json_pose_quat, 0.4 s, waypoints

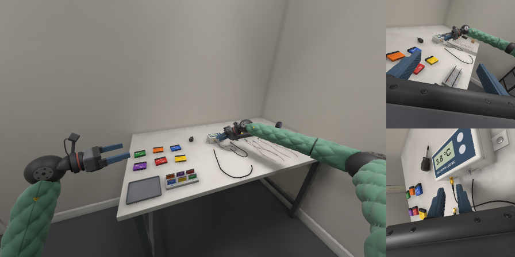R 923 -406 63, 49 62 -61, 8 -73 -68, 22. L 644 150 227, 44 -90 -8, -88 -44 14, 110. Camera 150 -24 523, 89 -21 -41, -23 -97 0
{"right": {"position": [0.923, -0.406, 0.063], "rotation": [0.361, -0.897, 0.057, -0.250], "gripper": 0.022}, "left": {"position": [0.644, 0.150, 0.227], "rotation": [0.398, 0.650, -0.346, 0.547], "gripper": 0.110}}

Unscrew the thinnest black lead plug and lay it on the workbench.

{"right": {"position": [0.932, -0.402, 0.049], "rotation": [0.483, -0.845, 0.093, -0.208]}, "left": {"position": [0.644, 0.149, 0.227], "rotation": [0.398, 0.650, -0.346, 0.548]}}
